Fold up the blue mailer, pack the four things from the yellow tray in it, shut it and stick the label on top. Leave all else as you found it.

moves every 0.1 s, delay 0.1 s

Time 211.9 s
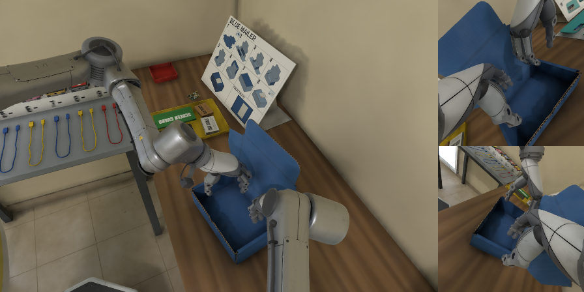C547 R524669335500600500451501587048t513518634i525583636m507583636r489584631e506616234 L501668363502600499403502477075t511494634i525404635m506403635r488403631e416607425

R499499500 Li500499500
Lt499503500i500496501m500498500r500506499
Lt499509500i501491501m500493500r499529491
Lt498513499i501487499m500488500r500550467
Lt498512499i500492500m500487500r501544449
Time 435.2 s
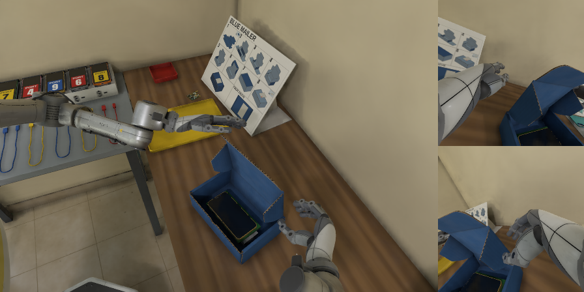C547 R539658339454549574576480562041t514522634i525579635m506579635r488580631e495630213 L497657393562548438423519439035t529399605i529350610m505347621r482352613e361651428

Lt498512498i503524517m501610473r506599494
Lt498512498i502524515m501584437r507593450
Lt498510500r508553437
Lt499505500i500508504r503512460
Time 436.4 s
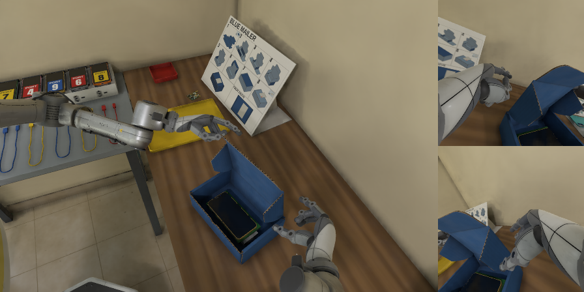C547 R539658339454549574576480562064t510497635i519606636m506548594r488544594e495630213 L497657393562548438423519439000t527414602i531381631m506456571r490459564e361651428

Rt499493498m501498490r501499478
Rm500500496r501501492
Rm500500498
R496501499496501499500 L497493500502500503500
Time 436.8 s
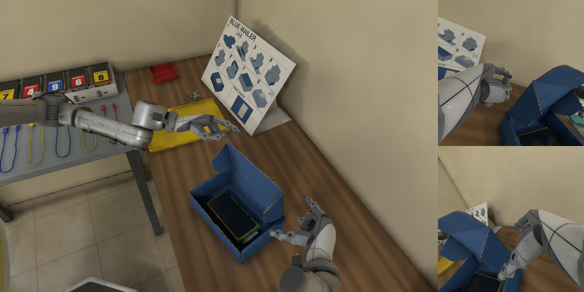C547 R539658339454549574576480562074t509490633i517612635m507547581r489544572e495630213 L497657393562548438423519439000t527414602i531381631m506456570r490459564e361651428

R491504498488502496500 L493482502505499509500
R486505496483503494500 L490473504508499513500
R483504495482503494500e503486495 L488469505510499515500e513435533
R482505496482503494500 L489469505511499516500
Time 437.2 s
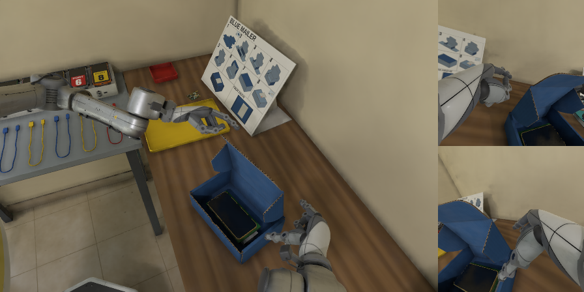C547 R535661338460567563577488563074t509490633i517612634m507547580r489544571e498618210 L493649395554563444422513439000t527415602i531381631m506456570r490459564e364633439

R484506496482504494500 L490469505511498517500
R486505496482503493500 L491469503511499517500
R486506496481503493500 L492469500511499517500
R486510498483503494500 L496471493511499517500
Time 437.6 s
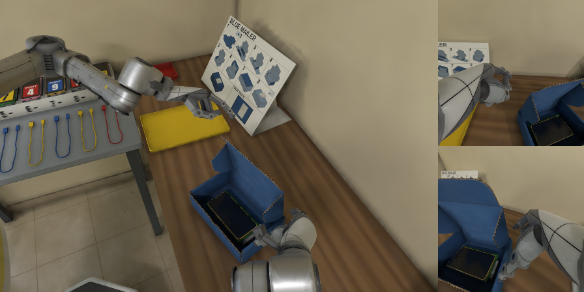C547 R529665335470585544580497560074t509490633i517612634m507547580r489544571e498621211 L490637397538582457422504438000t527415602i531381631m506456570r490459564e371608445

R486516502487502496500 L502474485511500517500
R488520505492501498500 L508478474510501517500
R492521506 L514481465510502517500e562465481
R495521504 L518482459511502516500
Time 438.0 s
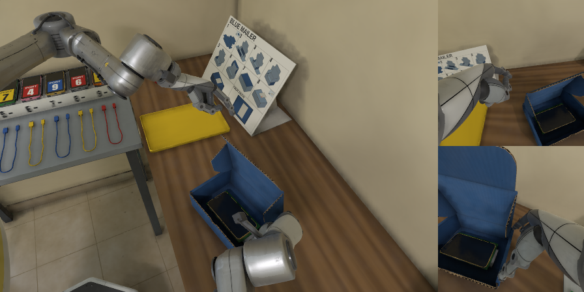C547 R525673336474591533581502558074t509490633i517612634m507547580r489544571e498625216 L492629388517594469422494438000t527415602i531381631m506456570r490459564e391593441

R496518502 L519482458511502516500
R497512500 L516486459510502515500
R497511500i500501500 L512492459508501514500
R497511500t500501501 L507499461506501511500
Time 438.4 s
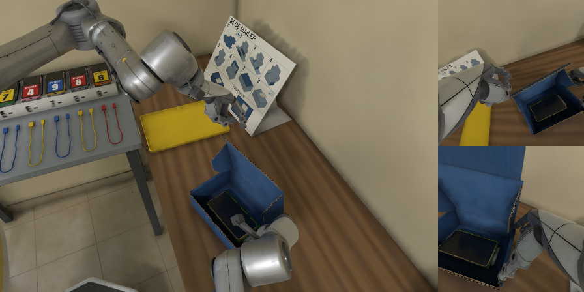C547 R524676337474591533581502559075t509489633i517612634m507547580r489544571e498627218 L497624371495598482423485438000t527415602i531381631m506456570r490459564e416582427

L501505466505501508500
Rt500502501 L494507474502501506500
L488506482499501504500e506498494
L483507487498501503500
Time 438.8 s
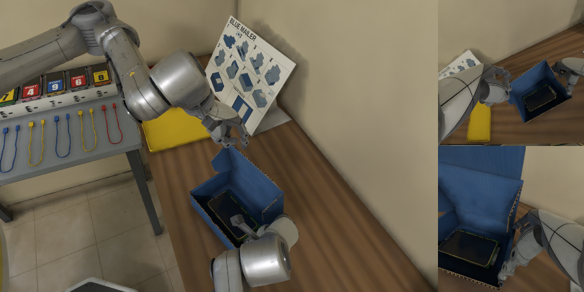C547 R525676337474591533581502558075t509488632i517612634m507547580r489544571e498627218 L495626359485598486424480439000t527415602i531381631m506456570r490459564e424580419

Ri499501500 L478509485498500503500
Rt501504501 L474514480498500503500
L470520477497500503500i499501501
Ri498500500 L470526476497500504500
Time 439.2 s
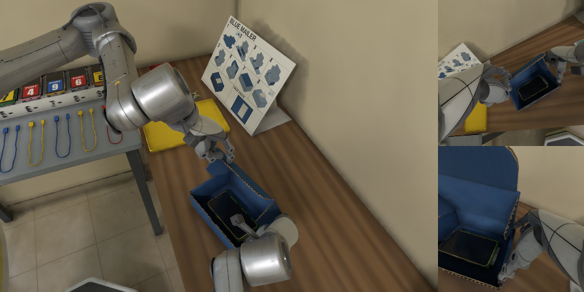C547 R524676337474591533581502559076t509488632i517613634m507547580r489544571e498627218 L485632351482597483424475439000t527415602i531380630m506456570r490459564e424583419

L472530477497500504500i499503501
Rt500505501i498499500 L479525483
L490513492499500502500
Rt501506502
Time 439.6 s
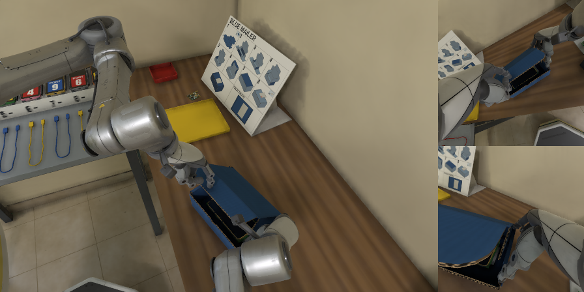C547 R524676337474591533581502559076t509488632i516612634m507547580r489544571e498627218 L476642344479596481425472440000t527415602i531381631m506456570r490459564e426590418

Li500502501
Rt501507502
hold
Rt501507502i499499500 Li501502501
Rt501508502 L500500501
hold
Rt501506501
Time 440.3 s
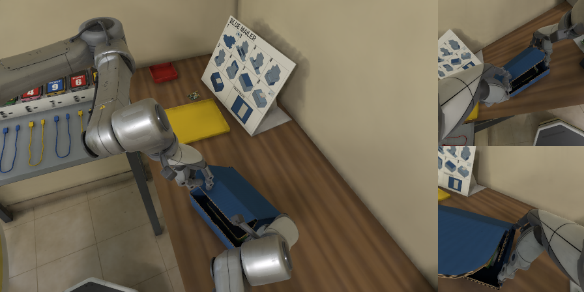C547 R524676337474591533581502559075t509488632i516612634m507547580r489544571e498627218 L476642344478596481426471440000t527415602i531382632m506456570r490459564e426590418

hold
hold
L491516493498500501500
L484533486497500503500
L483542485497501503500
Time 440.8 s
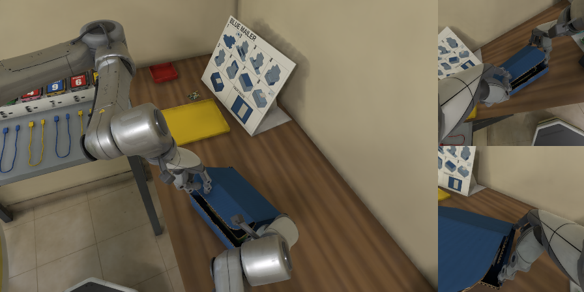C547 R524676337473591533581503559075t509488632i516612634m507547580r489544571e498627218 L473648341476595479426469440000t527415602i531382632m506456570r490459564e426595417

L486544489498501503500
L489545495498500503500i500500499e496529499
L492544498497500503500
L494537498498500502500
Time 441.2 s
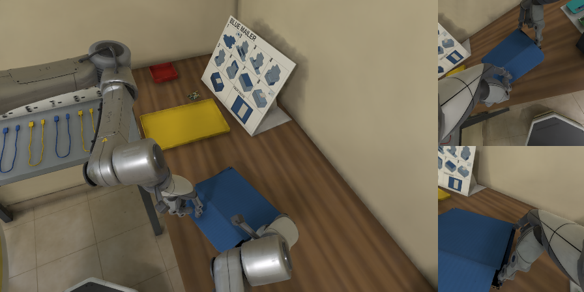C547 R524676337473591533581502559075t509488632i517612634m507547580r489544571e498627218 L468667337472593476427464442000t527415602i531382631m506456570r490459564e425607416

L494529496498500502500
L495521496i500501501
Ri498500499 L495518497i500502501
L496517499
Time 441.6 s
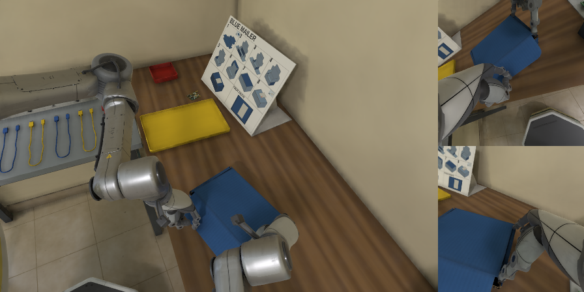C547 R524676337473591533581503559075t509488632i517612634m507547580r489544571e498627218 L466677336471592475428462443000t527415602i531386632m506456570r490459564e424614415

Ri498500499 L498515500i500497499
Ri498501499 L503508503501499499500
L506503506i500493498
Ri498502499 L508497508501500499500
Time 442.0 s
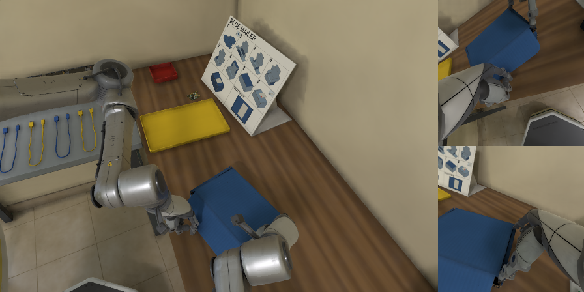C547 R524676337473591533581503559075t509489632i516612634m507547580r489544571e498627218 L466681336472593476428463442000t527415602i530390633m506456570r490459564e424617415

L509492509501500498500
L510486509i501490497
Ri499501499 L510483508i501489497
L510481508i502489496e503482503
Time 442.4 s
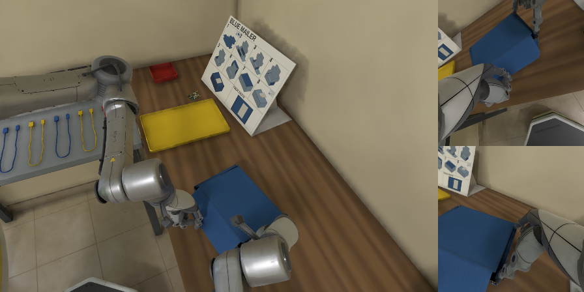C547 R524677337475591534581501558073t509492633i516616633m507547580r489544571e497628217 L470677339473593476427464442000t527415602i529386633m506456570r490459564e424614416

Rt500501501 L510480508
Rt499497500i499498500 L511480508501500499500i504487494
Ri499497501 L512483508502500498500i504489495
Ri500495501 L514489510502500497500i505488495
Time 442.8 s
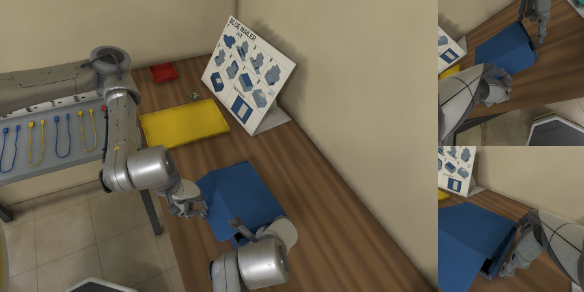C547 R525677337476591535581499558076t509491633i515619631m507547580r489544571e497629217 L473670342473594478427465441000t527415602i528385633m506456570r490459564e425608417

Rt500499500i500494502 L516494511i506487494
Ri500493503 L512497508i507486494
Ri500492503 L505498503501501498500i507486494
Ri500491503 L491497494503501495500
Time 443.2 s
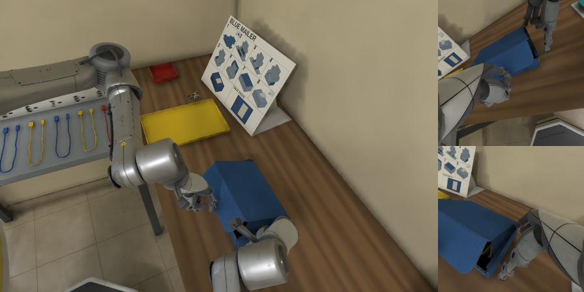C547 R525677337477591535582499558077t509490633i516620631m507547580r489544571e497629217 L478669345475594479427467440000t527415602i532378630m506456570r490459564e425606417

Ri500489504 L479494484505500493500
Ri501487504 L471487478506500492500i502497498
Ri501486505 L470477476507501491500i500501500e517480486
Ri501484505 L477464482507501491500i496508503e521449484
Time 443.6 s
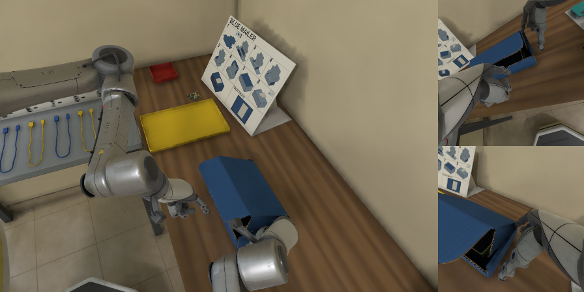C547 R525677337477591535582498558077t509490633i516620631m507547580r489544571e496630217 L468664337486598487423481439000t527415602i535372627m506456570r490459564e429604413

Ri501483506e502499505 L489454491507500492500i496508504e518424484
Ri501481506 L507456507506500493500i497507503e505426493
Ri501480506 L522463520506500494500e494450503
Ri501480506 L527470524505500495500e490472509
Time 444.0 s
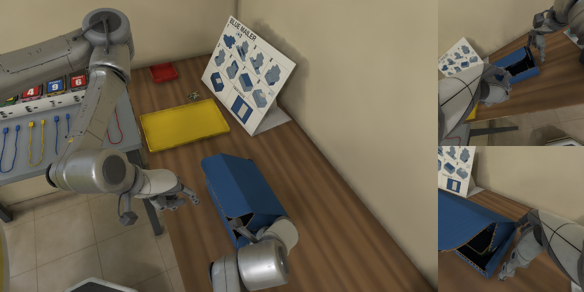C547 R525677337477591535582498558076t509490633i516618632m507547580r489544571e497630217 L470647338497600496422495437000t527415602i531381631m506456570r490459564e432578410

Ri501479506 L523477521503500496500e491484507
Ri501479506 L513486512502500497500
L504494504
hold
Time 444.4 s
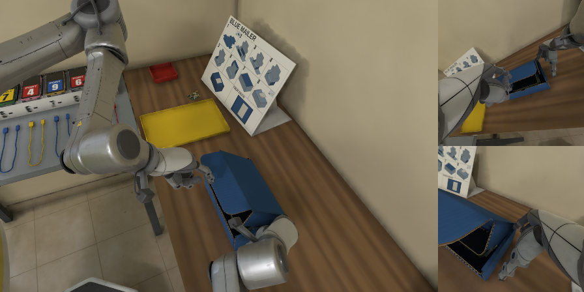C547 R525677337477591536581498558073t509490633i518611635m507547580r489544571e496630217 L477641344501600499422500437000t527415602i531381631m506456570r490459564e429573412

Ri498484503
hold
hold
Ri497484503
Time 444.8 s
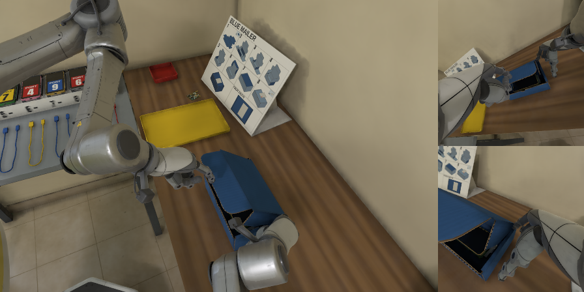C547 R525677337477591536581498558073t509490633i518612634m507547580r489544571e496630217 L477641344501600499422501437000t527415602i531381631m506456570r490459564e429573412

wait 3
Ri497484503
hold
hold
Ri497484504
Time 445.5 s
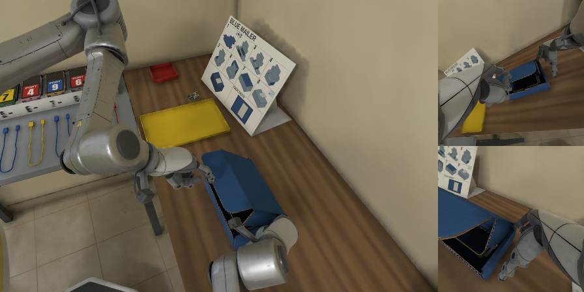C547 R525677337477591536581498558074t509490633i517612634m507547580r489544571e496630217 L477641344501600499422501437000t527415602i531381631m506456570r490459564e429573412

hold
Ri497484504
Ri497484503
hold
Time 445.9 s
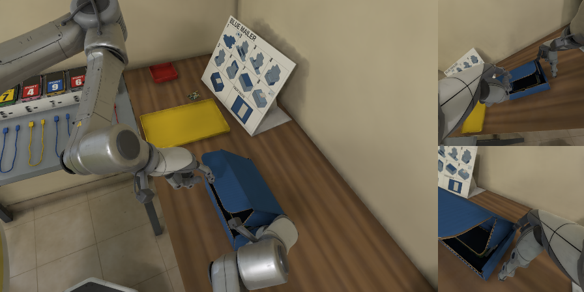C547 R525677337477591536581498559072t509490633i517610635m507547580r489544571e496630217 L477641344501600499422501437000t527415602i531381631m506456570r490459564e429573412

Ri496487503 Lt499504506i499501501m500501502
Lt495521520i497502502m500502517
Ri496489502 Lt488557534i496505503m500481551r500499503
Lt484584526i496506503m501449561r500499505
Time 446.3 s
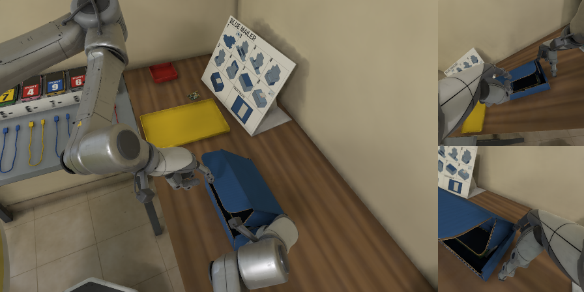C547 R525677338477591536581498559072t509490633i516609635m507547580r489544571e497630217 L477641344501600499422501437000t522435623i529383633m505458591r490459564e429573412

Ri497489502 Lt487573511i497504502m501436546r500499505
Ri497490502 Lt493544497m501454515r500498505
Lt498517496m501473501
Ri497491502 Lt499506498
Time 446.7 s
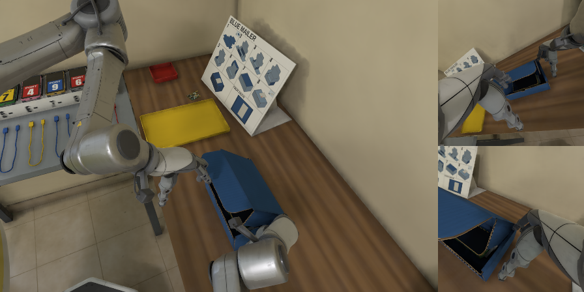C547 R525677338477591536581498559072t509490633i516609635m507547580r489544571e497630217 L477641344501600499422501437101t509508634i526387635m507394636r490457571e429573412

hold
Ri497492502 L500500501t500497501i500501501m500501500
R499500497 L508500505498502502500t501493501i500505501m500506500
R501491497497501503500 L519501511497505505500t501493501i500505501m500510500
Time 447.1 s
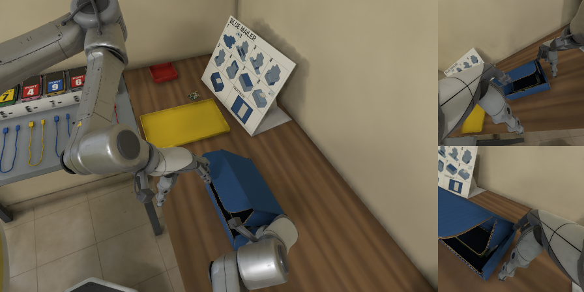C547 R525676337476591535581499559072t509490633i516610635m507547580r489544571e497629217 L478641345500600498421499438101t509507634i526390635m507390635r490457571e429573413

R499488501497506503500i497493501 L529503518495508508500i500506500m500505500
R495490506499513502500i500502499e502504510 L535505521494509510500t501497500m500505500
R491494508499518501500i502509498 L538504524494510510500i500503500
R491498508499519500500i503511497 L539504524493510510500i500500501m500502500
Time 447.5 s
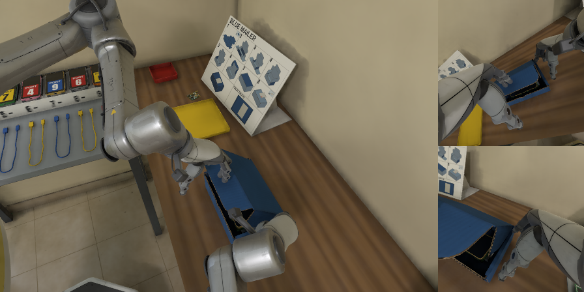C547 R524673339480591537589502545069t509490633i514603637m507547580r489544571e497630219 L492643352485599492416483449088t510501634i526396635m507397635r490457571e426575417

R493504507500513500500 L539505523493510509500t500489501i500505501m500506500r500500498e504506497
R496511504i501505499 L538506522494510508500t500499500i500502500m499500500r499500500
R498514502500501499500 L526511516497507503500t500495500m500503500r499500500
R497514501 L511517508500504497500t499505499i500499499m500497500r500500501
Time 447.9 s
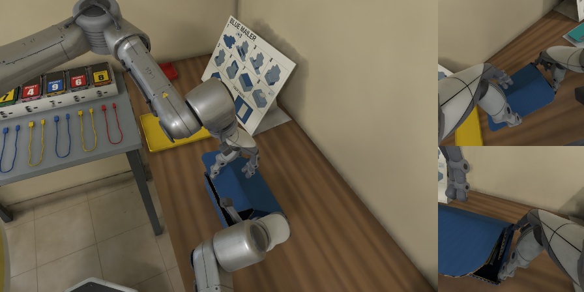C547 R523676341484591539594501534073t509489633i517610635m507547580r489544571e495636223 L507646361472595487413469462081t511496635i526398636m506400635r489457571e428578415

R497512501 L501515503502501495500
R497512501i499503499 L499507501501500497500
R498512501
Rt500501500 L501501501
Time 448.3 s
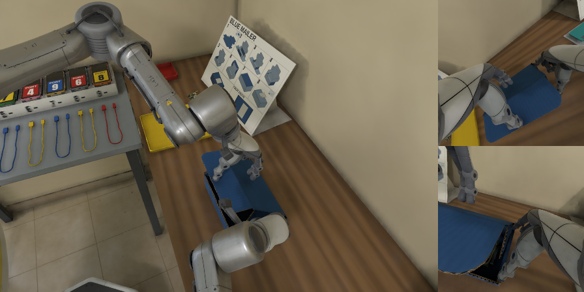C547 R522676341484591539594501534074t509489633i517611635m507547580r489544571e495637223 L507650361476596489411473463085t510500634i526398635m507398635r489457571e428581415

Ri499503499
hold
Rt500502501i498503499
hold
Ri498503499
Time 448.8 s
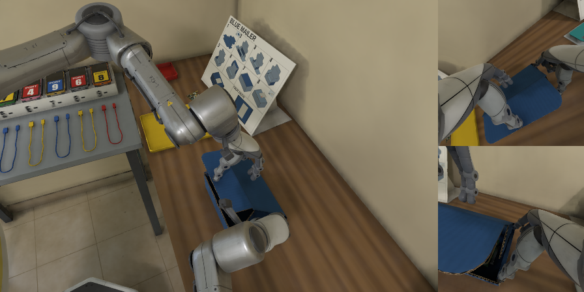C547 R523676341484591539594501534074t509489633i517611635m507547580r489544571e495637223 L507650361476596489411473463086t510500634i526398635m507398635r489457571e428581415

Rt500503501 L500500502
hold
Ri498504498
hold
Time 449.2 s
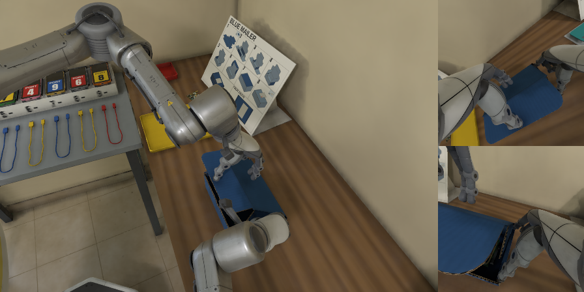C547 R523676341484591539594501535074t509489633i517611635m507547580r489544571e495637223 L507650362476596489411473463086t510500634i526398635m507398635r489457571e428581415

hold
L499502501501500497500
Ri498505498 L498505500502500494500
Rt501504501 L496507499503500492500
Ri498505498 L494507499504500490500
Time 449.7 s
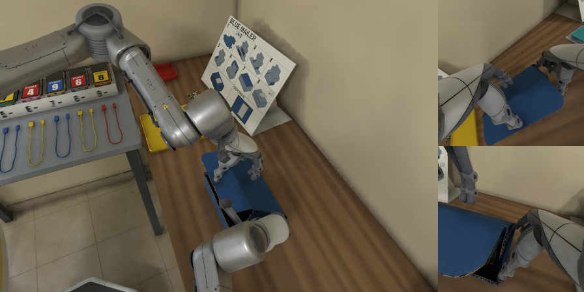C547 R522676341484591539594501535074t509489633i517612634m507547580r489544571e495636223 L507652362483598492409481462086t510500634i526398635m507398635r489457571e427583417

Ri498505498 L493508499504501489500
L493509499504500489500
L494512499505500487500e495515506
Re496509502 L495516498506500485500e496520504
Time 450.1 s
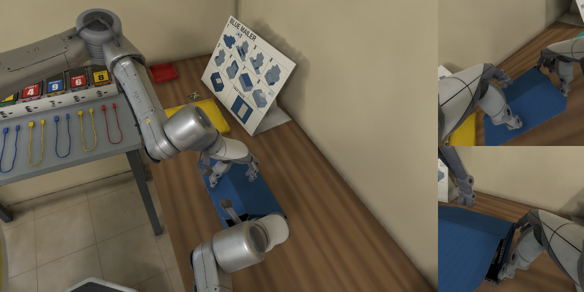C547 R522676341484591539594502535074t509489633i516613634m507547580r489544571e495637223 L505656361500600499408500462086t510500634i526398635m507398635r489457571e424588420

L498518499506500485500t500499500e496525503
L501518500505500487500e498526500
Rt501505501i498503499 L504518502504500490500e499522499
L506515503503500492500
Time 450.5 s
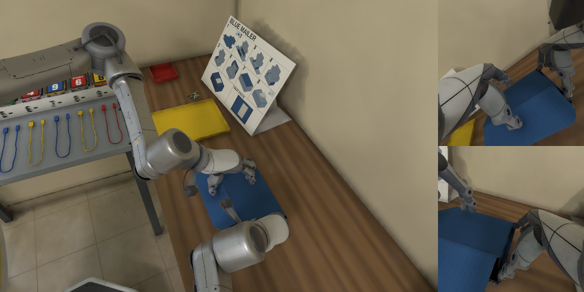C547 R522676341484591539594502535074t509489633i516613634m507547580r489544571e495636223 L506663361519598506409520463086t510500634i526398635m507398635r489457571e423597420

L505510503
Rt501505501
Lt500498500
hold
Ri498502499
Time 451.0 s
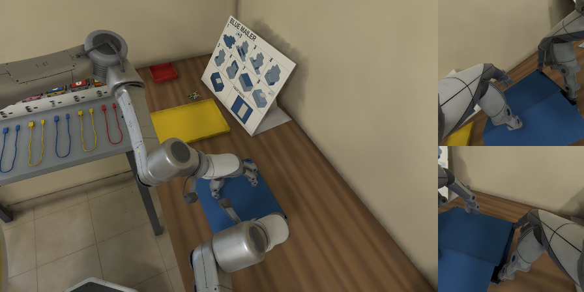C547 R522676341484591539594502535075t509489632i516613634m507547580r489544571e495636223 L507665362522597507410523463086t510500634i526398635m507398635r489457571e423600420

hold
Lt500498501
Ri498501499
Lt500497501
Ri498500499
Ri498498500
Ri498496501
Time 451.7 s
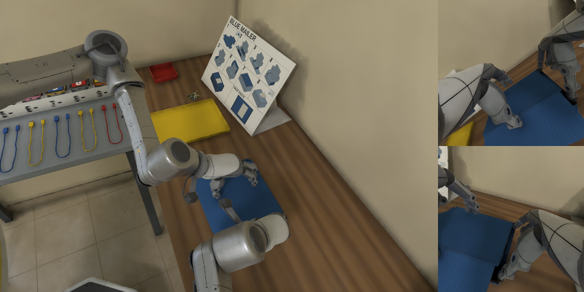C547 R522676341484591539594502535075t509489632i516613633m507547580r489544571e495636223 L507665362522597507410523463086t510500634i526398635m507398635r489457571e423600420

Ri498494502 Lt500498500
Ri499492502
Ri499490503
Ri499489503
Ri499487503 Lt500498500
Ri499486503
hold
Lt500498500
hold
hold
hold
hold
hold
hold
hold
hold
hold
hold
Lt500499500
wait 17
Ri498487503
Lt500500501
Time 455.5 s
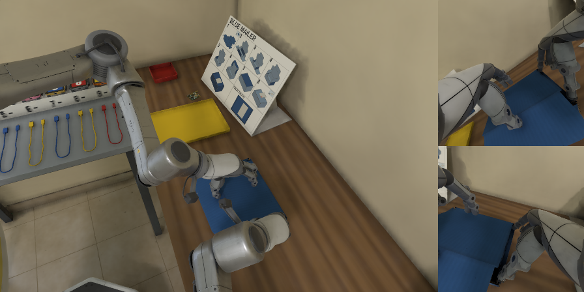C547 R523676341485591539594501534074t509488632i516611635m507547580r489544571e495637223 L507665362522597507410523463086t510500634i526398635m507398635r489457571e423600420

hold
hold
L500498500
Ri499488502 L499486500498500504500
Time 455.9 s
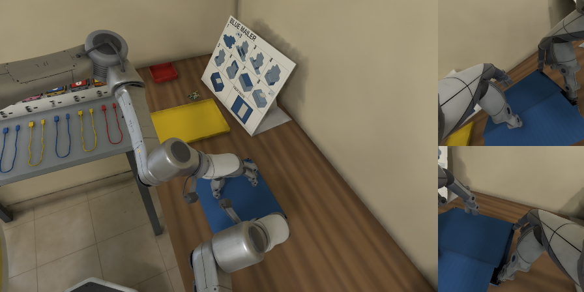C547 R523676341485591539594501534074t509488632i516610635m507547580r489544571e495637223 L507665362522597507410523463086t510500635i526398635m507398635r489457571e423600420

L497472500496500509500t500500499
L495459499495500513500t500500499e500458502
L491455498494501515500e500454499
L481462496494501516500e496457501
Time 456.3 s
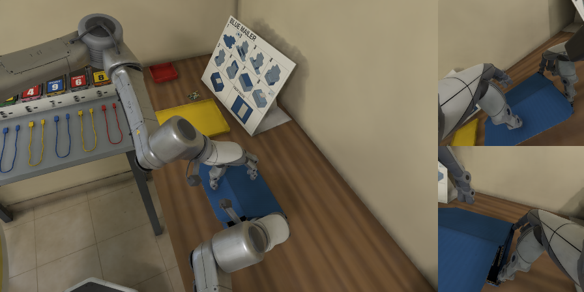C547 R523676341485591540594500534074t509488632i516610635m507547580r489544571e495637223 L505650361506600500408506462085t510499634i526398635m507398635r489457571e423585421

L468473495493500518500e492467504
L458483494493500519500e489476507
L453489494493500519500e488481507
L453495495493500519500
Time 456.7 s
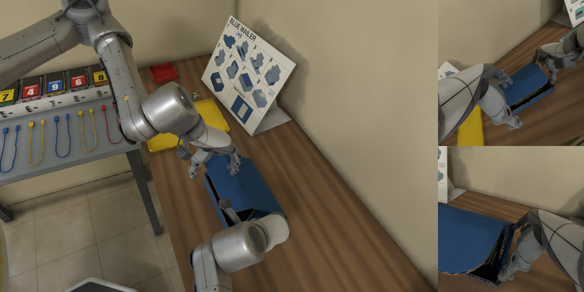C547 R523676341485591539594500534074t509488632i516610635m507547580r489544571e495637223 L488642358481598490410479463086t510500634i526398635m507398635r489457571e418574424

L454500498493500519500
L459503500494500517500
Ri500488503 L466505502495500514500
L480504502497500509500
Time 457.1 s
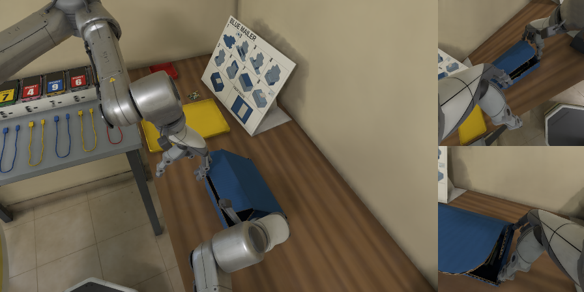C547 R523676341485591539594501534074t509488632i516610635m507547580r489544571e495637223 L470642357459590482417456466086t510500634i526398635m507398635r489457571e413572427

hold
hold
hold
hold
